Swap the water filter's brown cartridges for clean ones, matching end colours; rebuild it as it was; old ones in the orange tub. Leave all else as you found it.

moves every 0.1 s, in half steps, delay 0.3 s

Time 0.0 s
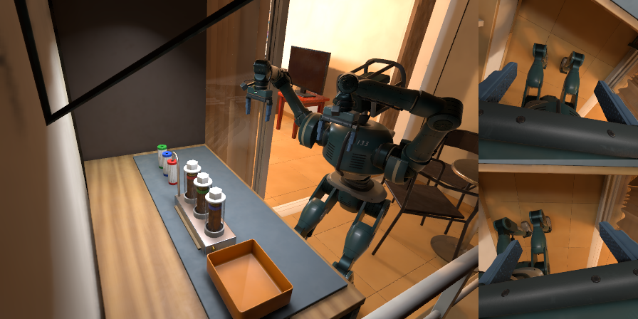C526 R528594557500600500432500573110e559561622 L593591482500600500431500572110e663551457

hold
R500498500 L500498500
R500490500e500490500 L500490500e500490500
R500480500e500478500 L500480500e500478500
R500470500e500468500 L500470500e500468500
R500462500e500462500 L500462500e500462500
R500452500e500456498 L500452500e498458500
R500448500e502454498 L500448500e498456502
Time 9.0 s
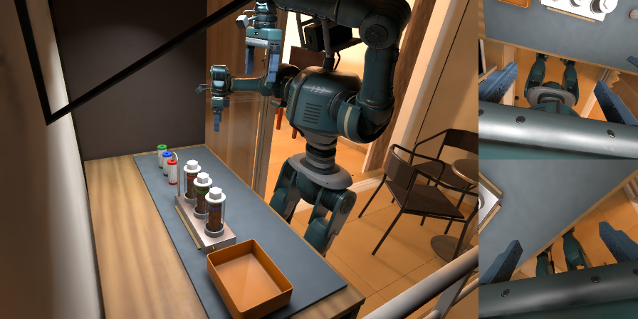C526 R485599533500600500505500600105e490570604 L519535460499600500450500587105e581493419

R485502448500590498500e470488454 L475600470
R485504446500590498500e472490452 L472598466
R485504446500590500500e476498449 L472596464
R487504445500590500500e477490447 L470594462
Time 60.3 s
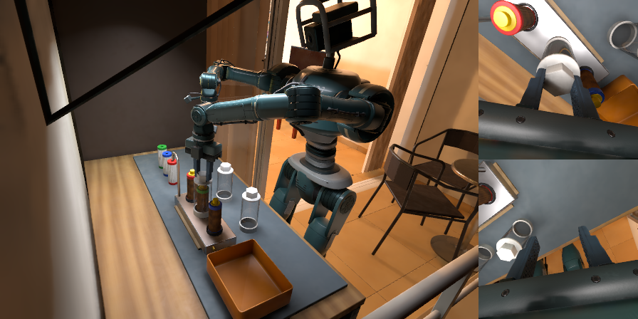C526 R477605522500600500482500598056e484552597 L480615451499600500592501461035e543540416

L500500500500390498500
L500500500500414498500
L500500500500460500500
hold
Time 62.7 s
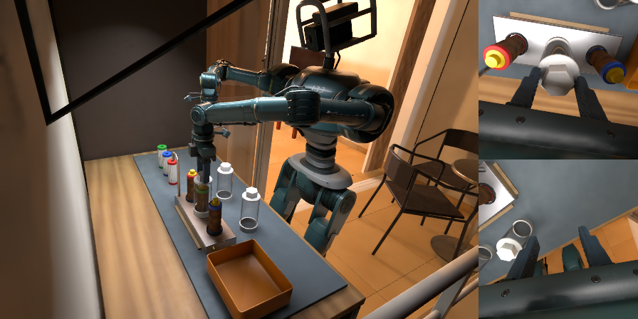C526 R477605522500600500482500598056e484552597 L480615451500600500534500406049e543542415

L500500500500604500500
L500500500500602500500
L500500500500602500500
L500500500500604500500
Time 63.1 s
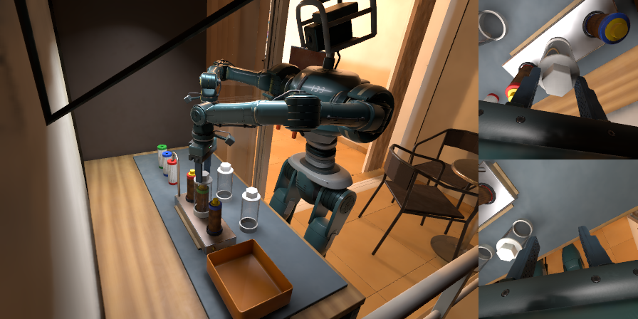C526 R477605522500600500482500598056e484552597 L480615451500600500459500409049e544545414

L500500500500602500500
L500500500500602500500
L500500500500602500500e498504500
L500500500500596500500
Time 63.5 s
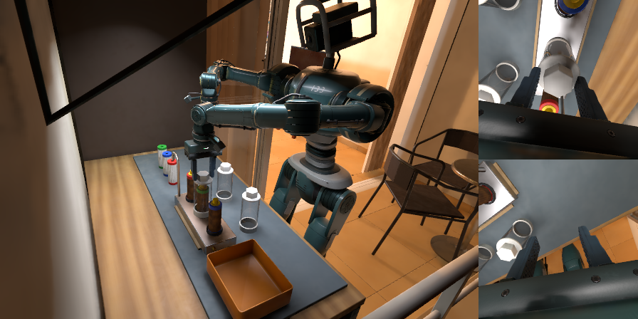C526 R477605522500600500482500598056e484552597 L480615451500600500407500462049e544547414

L500500500500560500500
hold
hold
L500500500500500500460
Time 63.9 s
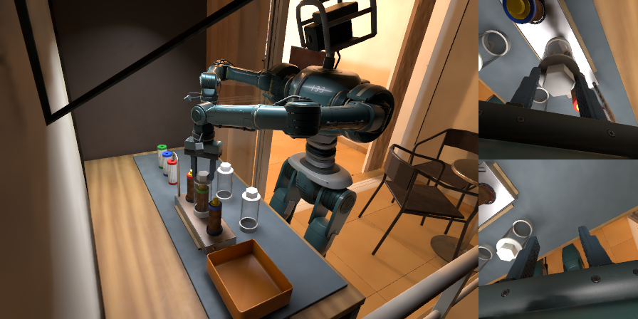C526 R477605522500600500482500598056e484552597 L480615451499600500406500534049e544548413

L500500500500500500460
L500500500500500500460
L500500500500500498464
L500500500500492498500
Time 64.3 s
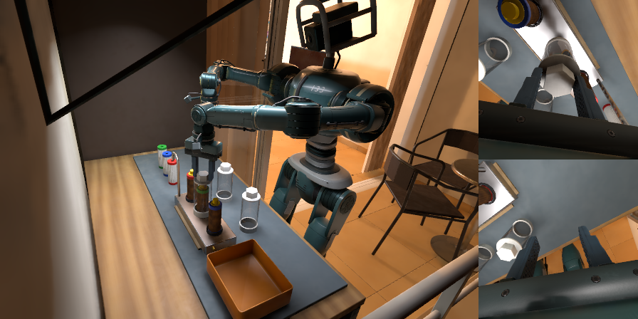C526 R477605522500600500482500598056e484552597 L480615451499600500406500535041e544549413

L500500500500458500500
L500500500500420500500
L500500500500402500500
L500500500500398500500e499488504
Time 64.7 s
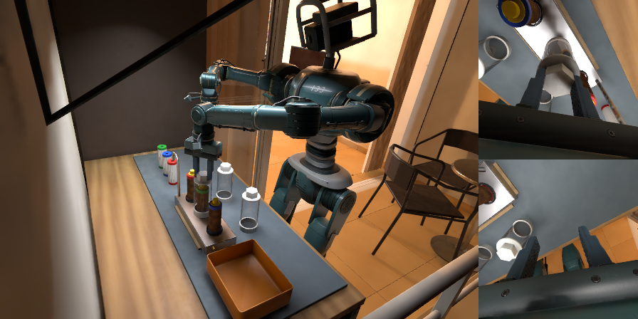C526 R477605522500600500482500598056e484552597 L480615451499600500404500529035e544549413

L500500500500398500500
L500500500500398500500
L500500500500398500500
L500500500500398500500
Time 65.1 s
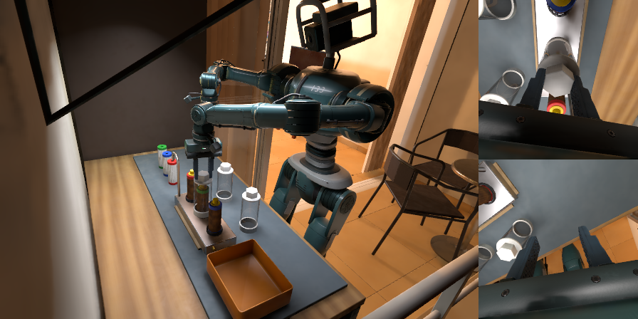C526 R477605522500600500482500598056e484552597 L480615451500600500408500460035e544547414

L500500500500398500500
L500500500500396500500
L500500500500398500500e499482506
L500500500500398500500
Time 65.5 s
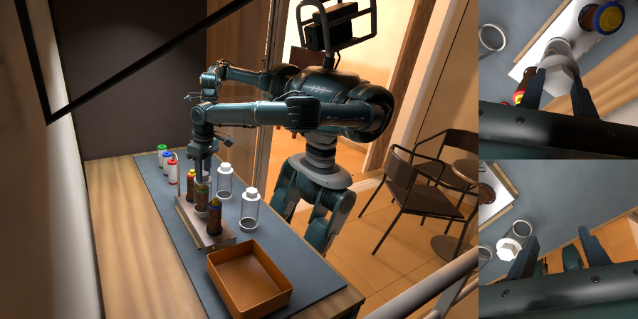C526 R477605522500600500482500598056e484552597 L480615451500600500461500408035e544545414

L500500500498398500500
L500500500498396500500
L500498498498396500500
L500496498498398500500
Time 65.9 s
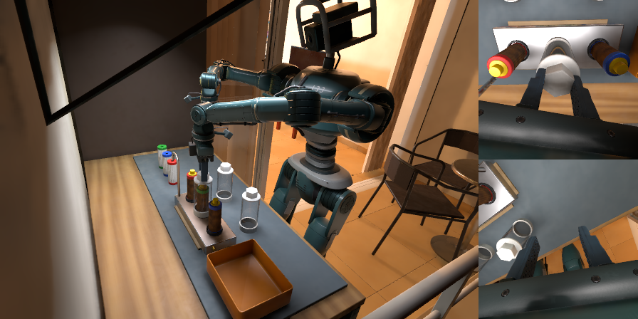C526 R477605522500600500482500598056e484552597 L480615452500600500535500406035e543542415

L500496498498398500500
L500494498498396500500
L500492498498396500500
L500490498498406500500
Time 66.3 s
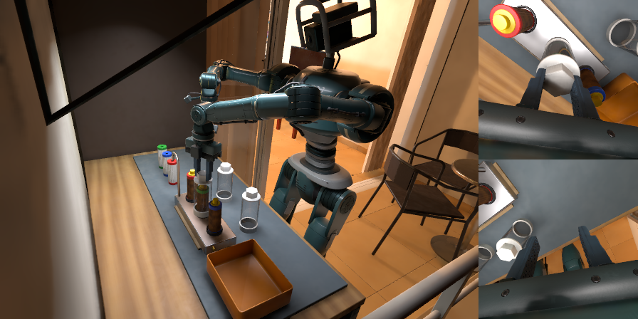C526 R477605522500600500482500598056e484552597 L480615452500600501590500456035e543540416

L500490500498440498500
L500498500500476500500
L500500500500496500500
hold
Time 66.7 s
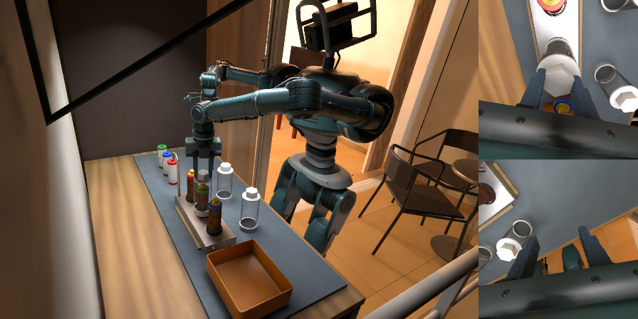C526 R477605522500600500482500598056e484552597 L480614451500600500597500525035e544537417

L500494502
L500468500
L500434500
L500406498
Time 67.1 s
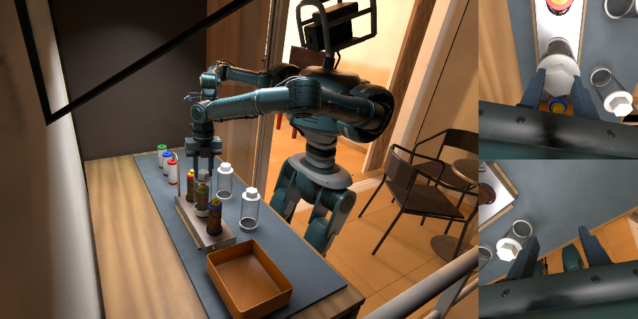C526 R477605522500600500482500598056e484552597 L480614451500600500596500529035e543537418

L500392500
L500388500e516446514
L504388501500502500500
L525404516500512500500
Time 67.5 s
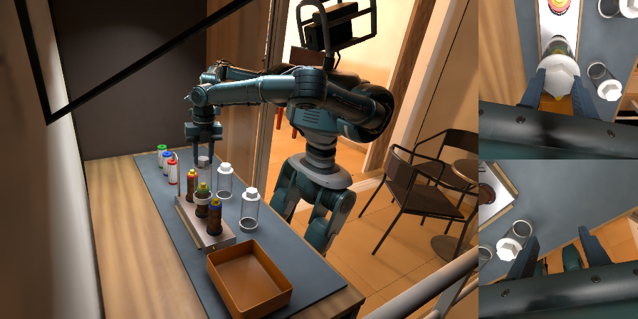C526 R477605522500600500482500598056e484552597 L480598451500600500596500529035e545531418

L552424532500526500500
L576456546500542500500
L588488555500552500500
L584528553500558498500
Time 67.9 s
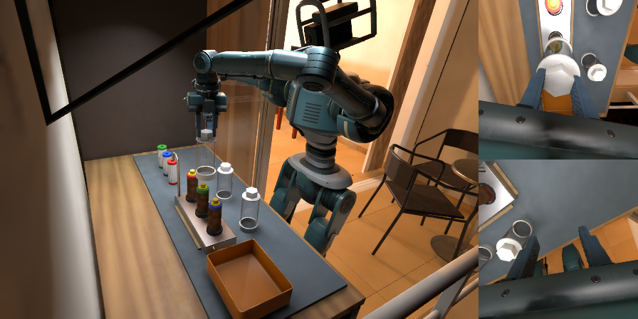C526 R477605522500600500482500598056e484552597 L484577454500600500597501523035e550520420

L572562543502558498500
L552590532502558498500
L536604522502556498500
L523610515500556500500
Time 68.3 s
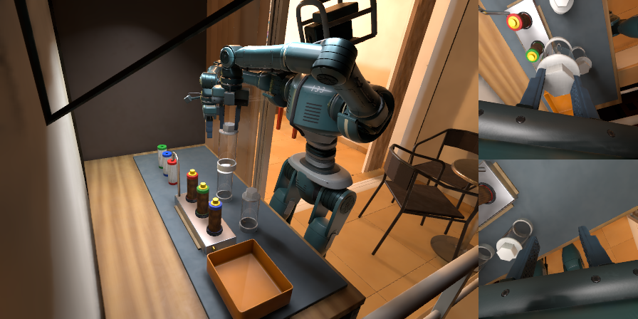C526 R477605522500600500482500598056e484552597 L503579465499600499598501479035e557516414

L516612510500558500500
L509612505500558500500
L505608503500556500500
L502590502500546500500e478550504
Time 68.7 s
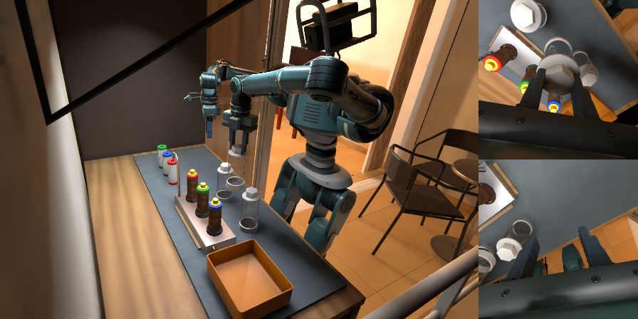C526 R477605522500600500482500598056e484552597 L508602469500600500581500441035e552527411

L500570500500534500500e485536505
L500548500500518500500e490524504
L502532500e494514503
L500514500
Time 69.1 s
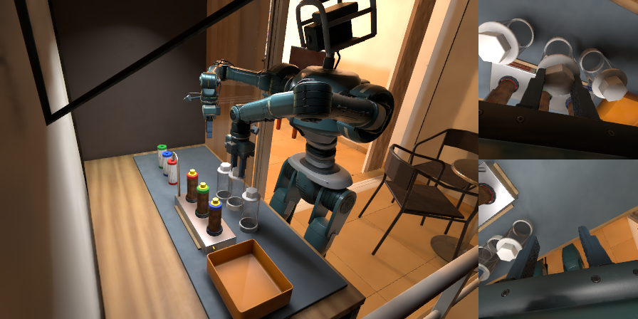C526 R477605522500600500482500598056e484552597 L509621469500600500558500418035e548537411

hold
hold
L500504500500500500521
hold
hold
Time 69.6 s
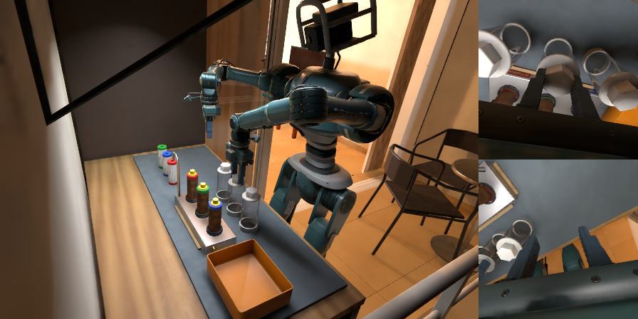C526 R477605522500600500482500598056e484552597 L509626469500600500554500416035e546540412

hold
hold
hold
L500496500
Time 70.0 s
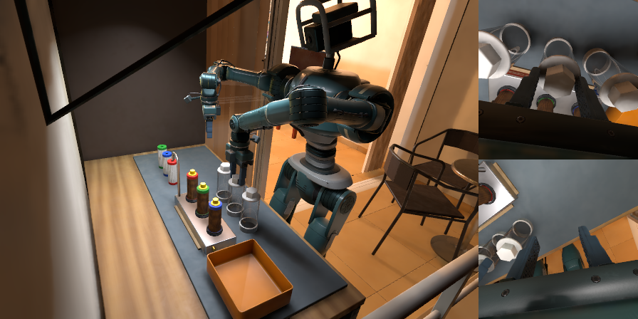C526 R477605522500600500482500598056e484552597 L509627469500600500553500415055e546540412

L500488500
L500478500
L500470500
L500466498500504500500
L502462498502520500500
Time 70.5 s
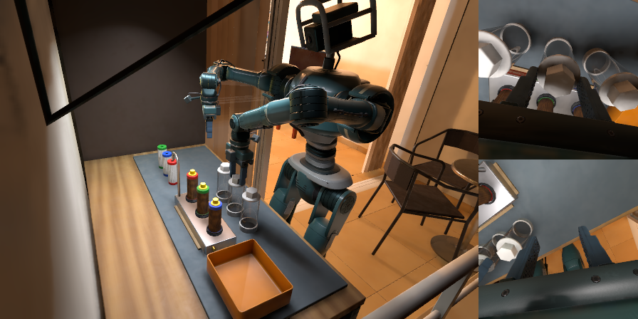C526 R477605522500600500482500598056e484552597 L509625469500600500554500416056e547539412

L503458493500542500500
L506456489500568500500
R499500494500500500480 L512458484500586500500
R495506468e483494470 L515464477500592500500
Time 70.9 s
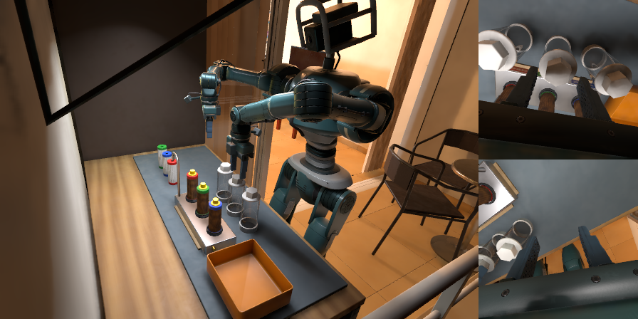C526 R477605522500600500482500598056e484552597 L509618469500600500545500411056e549536410

R488512437e470490442 L518470471500594500500
R482516412e462496415 L519476465500594498500e531500469
R479516398e462504403 L522482462500592498500e531504469
R480518392e468504394 L522488462500594500500e535502466
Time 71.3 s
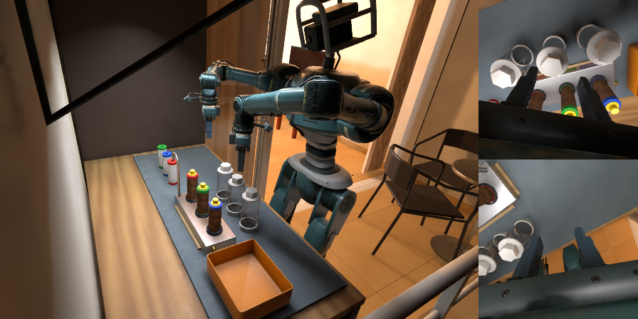C526 R477605519500600500482500598041e482552594 L511610466499600500493500400056e553534406

R480522392e476508392 L526496459500596500500
R478520390e485510395 L525496457500596500500
R479518396e493510398 L526498459500594500500
R484516413e500506413 L524500462500592498500
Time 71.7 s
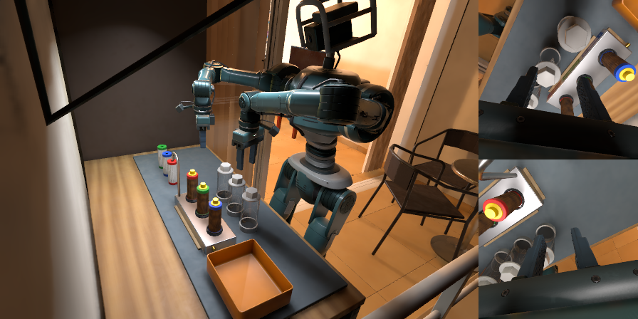C526 R473609499500600501482499598036e475552574 L516606458500600500431500427056e560535399

R487512433e504506435 L524500462500594498500
R492506463 L522502462500594500500
L521500466500594500500
L520500470500594500500
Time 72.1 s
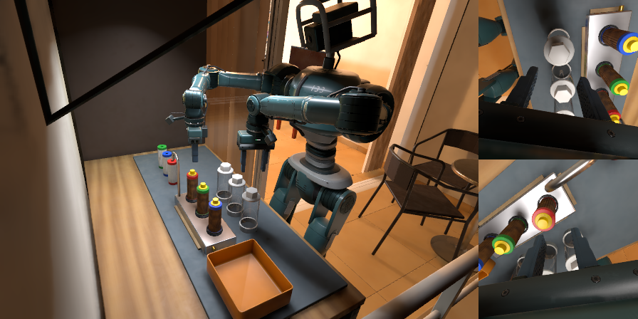C526 R469613477500600501482499598036e473553552 L521605449500600500401500489056e569537392

L518500475500592500500
L513500478500578500500e523504490
L509500482500556498500
R500502500 L507500491500532498500
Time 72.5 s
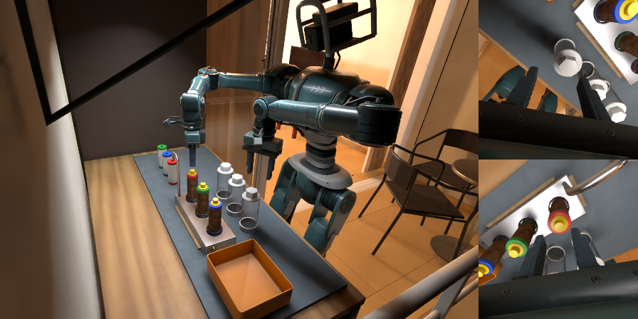C526 R468614473500600501482499598036e473554547 L526605442499600500416500555056e577541387

hold
hold
hold
R498524500
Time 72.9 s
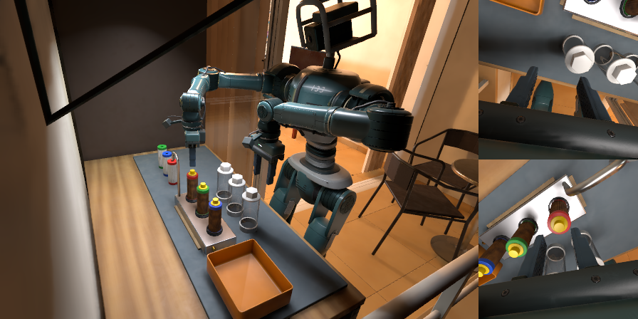C526 R468614473500600500482500598036e473554547 L528605438500600500447500585056e581542385

R496548503
R496552503
R496536501
R500518500498500500500
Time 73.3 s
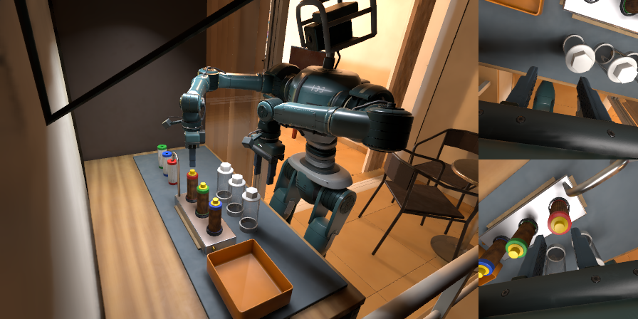C526 R467617473500600500482500598036e473556547 L528605438500600500448500585056e581542385

hold
hold
R500498498500500500464
L500500498
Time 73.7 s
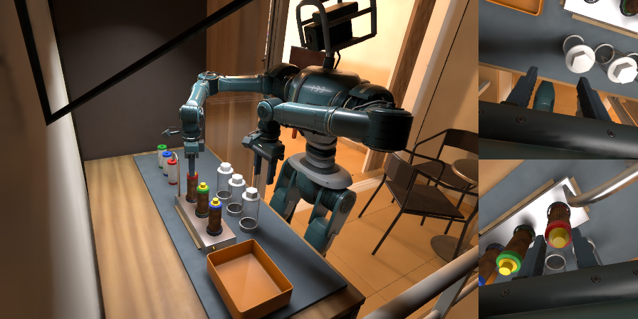C526 R467624473500600500482500598036e473559547 L528605438500600500448500585056e581542385

R500500500
hold
hold
hold
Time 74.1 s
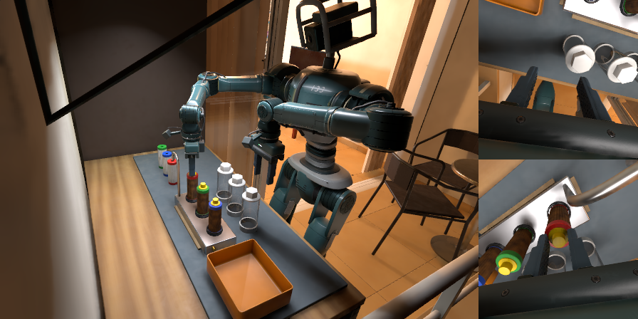C526 R467624473500600500482500598018e473559547 L528605438500600500448500585056e581542385

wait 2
R498468502 L474504516
R493440509 L446508531
R472442539 L424510545
R451468575 L415512550
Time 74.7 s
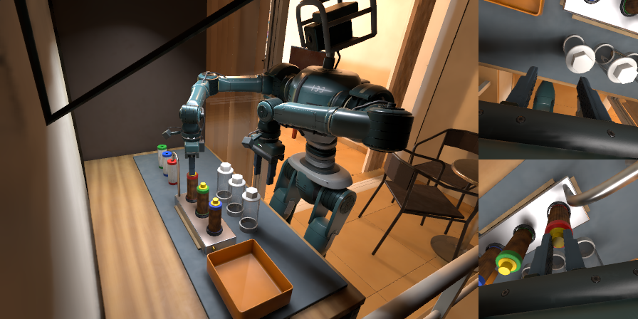C526 R467624473500600500482500598016e473559547 L528605438500600500448500585056e581542385

R438484593 L407512554e414502557
R437494595 L407514554
R436500593 L407514552
R436506591 L409514551
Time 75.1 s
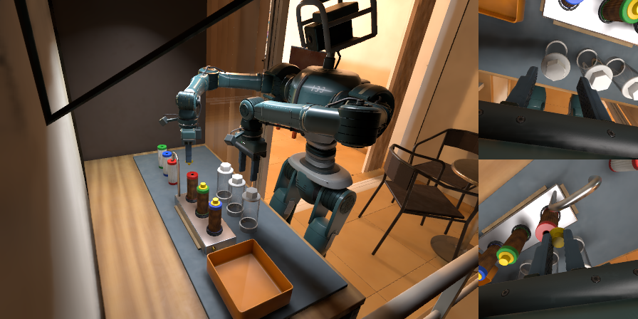C526 R460613483500600500482500598016e473554560 L511608447501600500448500585056e561543396

R438518591 L407512554
R443532584 L407512554
R459544561 L409512551
R476548536 L413512549
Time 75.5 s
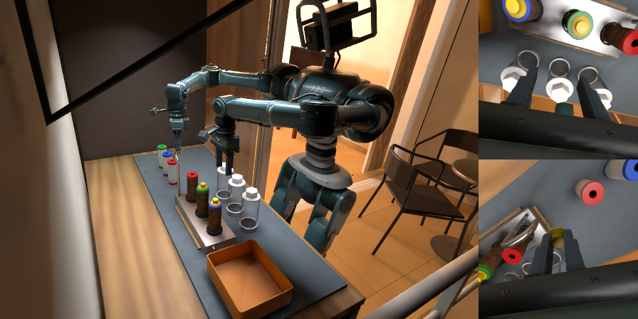C526 R448613501500600500482500598016e474554572 L494610457501600500448500585056e549545407

R490530514 L428510540
R496510503 L446508531
L470504515
L488502504
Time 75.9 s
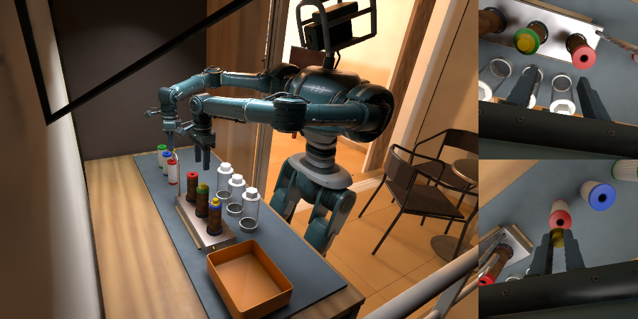C526 R439621514501600500482500598016e476558579 L475613468501600500448500585056e536550426

L498500498498500502500
hold
hold
R504518499 L502522500
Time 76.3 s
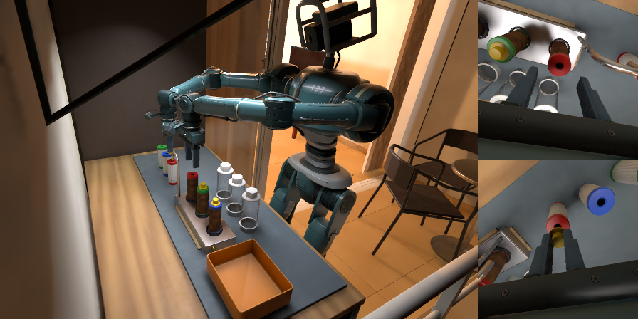C526 R438623515500600500482500598016e476559579 L468614473501600500448500585056e533552436

R506536497 L504546501
R504540499e499510496 L503560504
R500532500e499506496 L500558502
R500526500e499506496 L500546502
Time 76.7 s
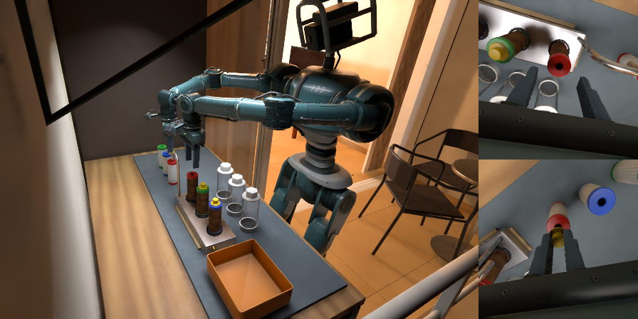C526 R439624515500600500482500598016e476559579 L468615473500600500448500585056e533553436

R500520500 L500530500
R500512500 L500514500
hold
L500500500
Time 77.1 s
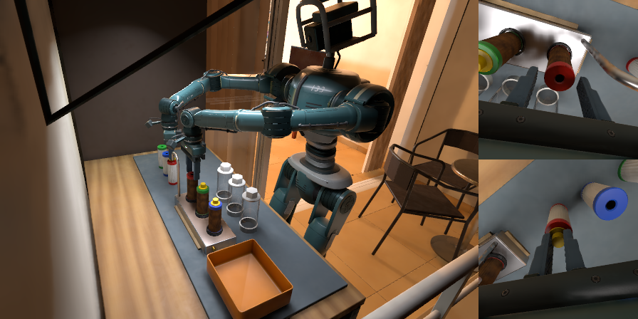C526 R439631515500600500482500598016e476561578 L468627473500600500448500585056e532559437

hold
R500502500500500500540
R500502500500500500540
R500502500500500500540
R500500500500500500533
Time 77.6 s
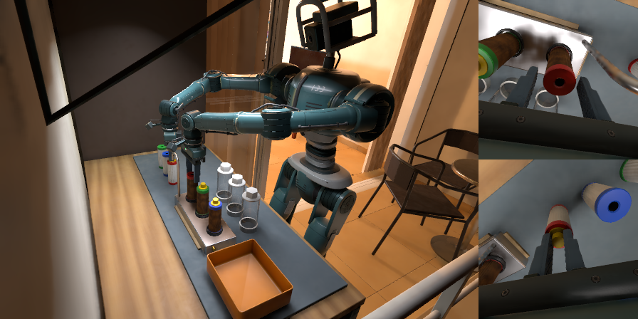C526 R439633514500600500482500598016e476562578 L468629473500600500448500585056e532560437

hold
hold
hold
hold
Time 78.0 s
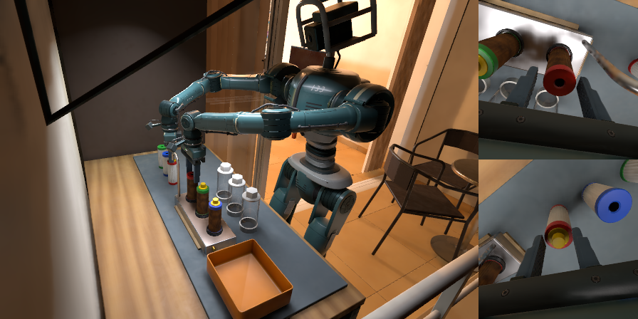C526 R439633514500600500482500598043e476562578 L468629473500600500448500585056e532560437

R500502500
R500514500
R500524502
R500524500
R500518500
